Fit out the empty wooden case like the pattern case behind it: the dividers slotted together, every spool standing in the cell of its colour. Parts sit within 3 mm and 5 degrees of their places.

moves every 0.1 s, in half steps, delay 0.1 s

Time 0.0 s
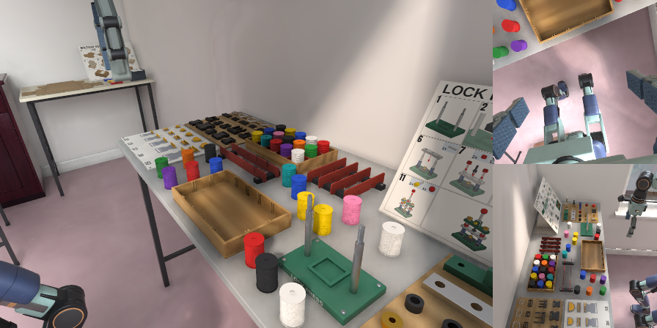C526 R445516381500600501546501411138e360433366

hold
B501499500
B504495500
B508490500
B512485500
B516481500
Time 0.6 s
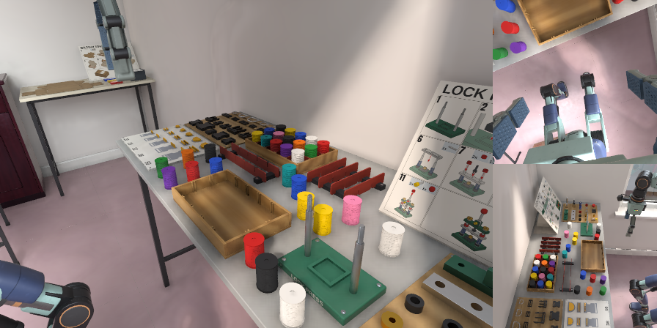C526 R447516380500600501546500411138e362433365

B520476500
B522473500
B525470500
B527467501
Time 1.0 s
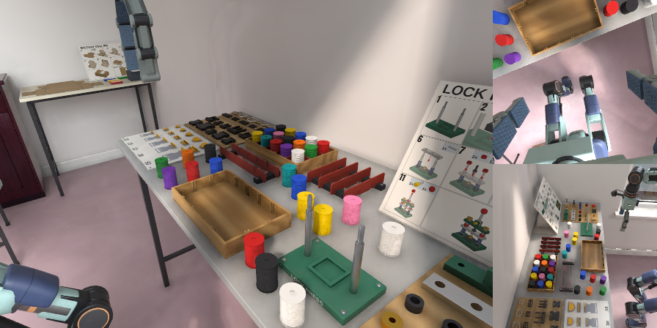C526 R459516375500600501546501411138e373433360

B529465501
B530463500
B531462500
B531462500
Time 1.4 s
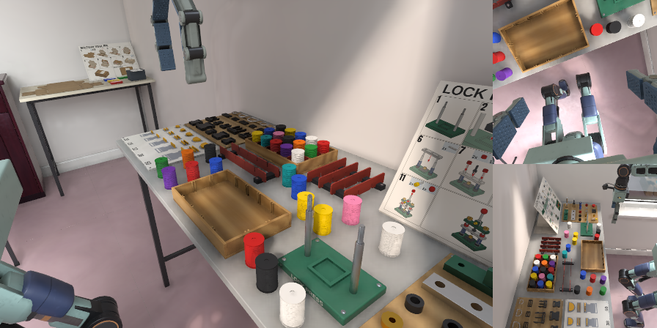C526 R476516368500600501546501411138e391433352

B530463500
B529464500
B528466500
B526469500
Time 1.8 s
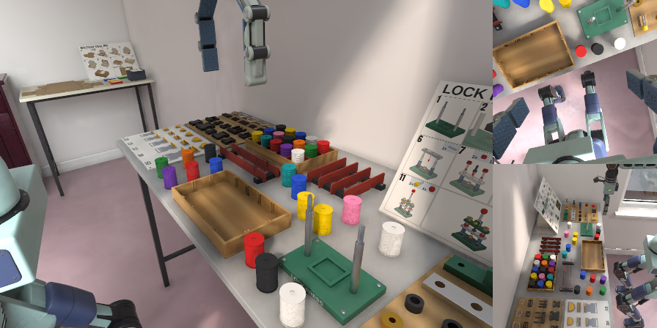C526 R496516359500600501546501411138e410433344

B524472501
B521475501
B517479500
B514483500
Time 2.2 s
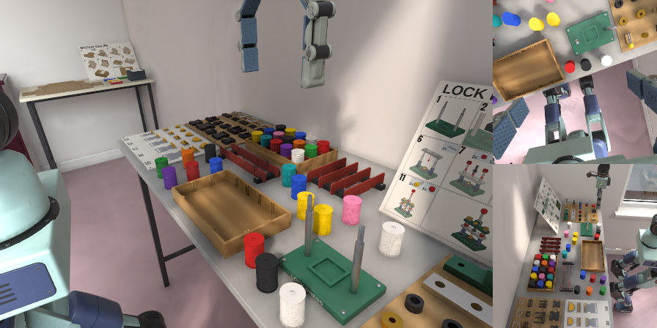C526 R511516353500600501546501411138e425433338

B510488500
B506492500
hold
hold
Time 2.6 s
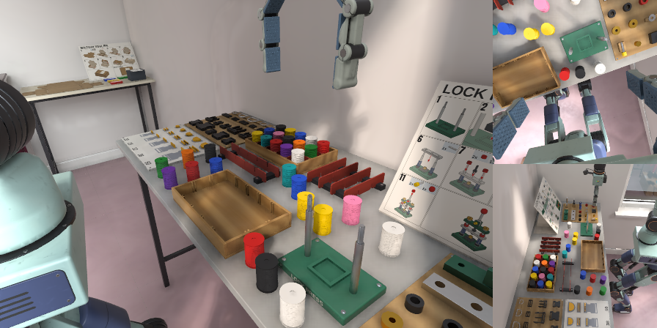C526 R518516350500600501546501411138e432433335

hold
hold
R499502502500500500460
R496508516500504500460
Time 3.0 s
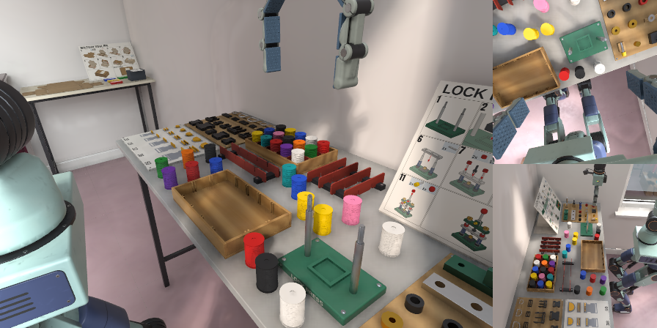C526 R517516350500600501546501411138e432433335

R492516534500510500460
R484528557500518500460
R481536573500524500460
R476544587500528500460
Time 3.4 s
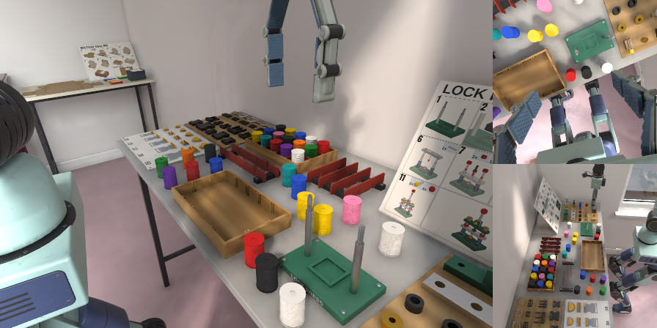C526 R516520357500600501540501408099e432433336

R476546591501532498460
R476546591501536498464
R476542587500536500500
R476544587502536501500
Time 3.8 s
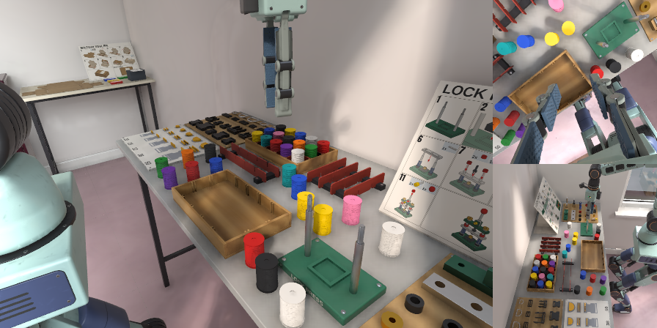C526 R510529376500600500517500401041e435434339

R478542583503536499500
R479540581503538499500
R480538579500538500500
R478540579500538500500
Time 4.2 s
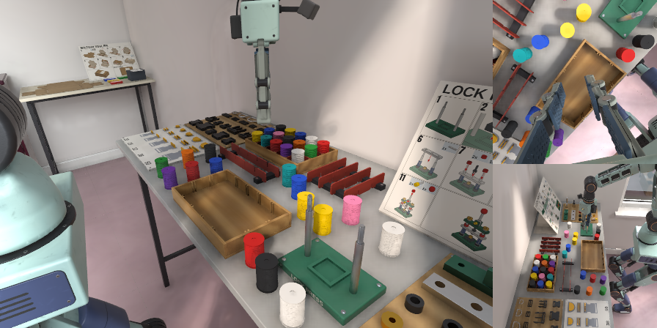C526 R505538394500600500490500401034e440436346

R478540579503536499500
R478538579503536499500
R480540579503538499500
R479542581500538500500
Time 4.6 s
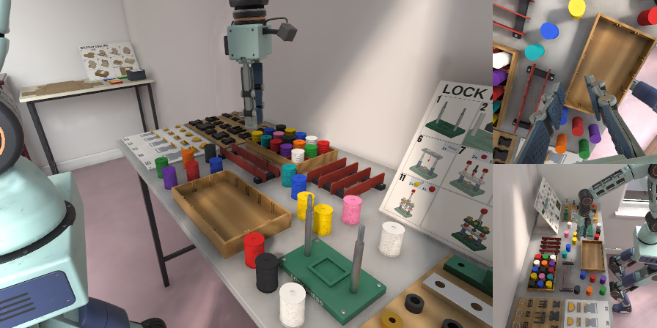C526 R501547411500600500463500407034e446439355

R476542582500536500500
R477542585503536499500
R476544587503536499500
R476550587503536499500
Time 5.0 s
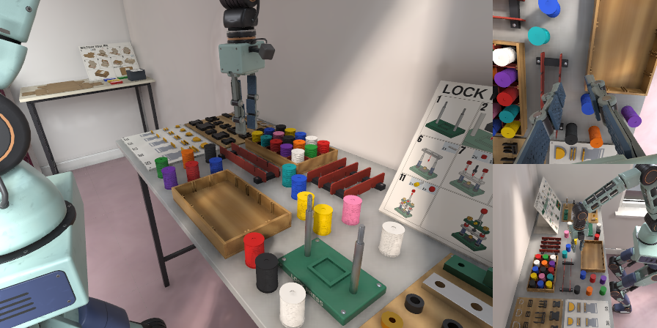C526 R496556429500600499439499421034e450445367

R477558585501534498500
R480560575501530498500
R482562562503524499500
R490552537503516499500
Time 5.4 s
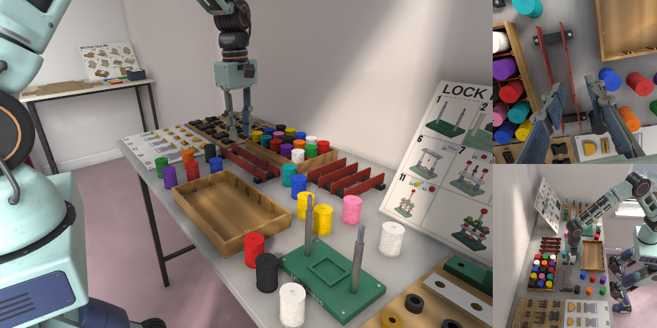C526 R491568447500600499421499439034e452455382

R495538518
R499518506
hold
R501500498500500500500
